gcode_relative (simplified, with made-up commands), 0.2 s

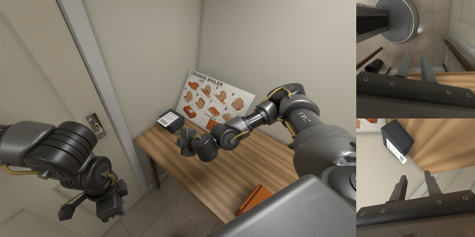R 520 -214 149, 79 13 -60, -60 29 -74, 40. L 323 66 183, -9 -7 -99, 100 1 -9, 25. Base. Head -25 44. Camera 125 -34 693, 66 -30 -69, -42 -91 0

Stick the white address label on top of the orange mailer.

T1 G91 G1 X7.9 Y5.1 Z-4.0 A-1.1 B-1.4 C-2.7 S33.8
